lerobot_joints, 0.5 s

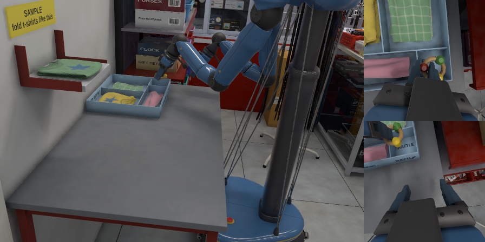R joints 4 -15 142 7 -96 -11, 414 -214 924, 52 9 -85, 16 -99 0, 79. L joints -37 26 91 -15 -93 28, 573 -91 912, 47 -4 -88, -9 -100 -1, 23. Torso joints 646. Base. Camera 78 1465 1443, 20 -88 -43, -97 -25 7
{"right_j1.pos": 4.5, "right_j2.pos": -14.7, "right_j3.pos": 142.2, "right_j4.pos": 7.3, "right_j5.pos": -96.2, "right_j6.pos": -11.2, "right_grip.pos": 84, "left_j1.pos": -37.5, "left_j2.pos": 25.7, "left_j3.pos": 91.3, "left_j4.pos": -14.7, "left_j5.pos": -92.9, "left_j6.pos": 28.1, "left_grip.pos": 25, "t1.pos": 645.6, "forward.pos": 0.0, "left.pos": 0.0, "turn_left.pos": 0.0}

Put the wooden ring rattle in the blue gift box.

{"right_j1.pos": 4.5, "right_j2.pos": -14.7, "right_j3.pos": 142.2, "right_j4.pos": 7.3, "right_j5.pos": -96.2, "right_j6.pos": -11.2, "right_grip.pos": 84, "left_j1.pos": -38.9, "left_j2.pos": 27.3, "left_j3.pos": 88.1, "left_j4.pos": -15.1, "left_j5.pos": -91.6, "left_j6.pos": 29.8, "left_grip.pos": 0, "t1.pos": 645.6, "forward.pos": 0.0, "left.pos": 0.2, "turn_left.pos": 0.0}
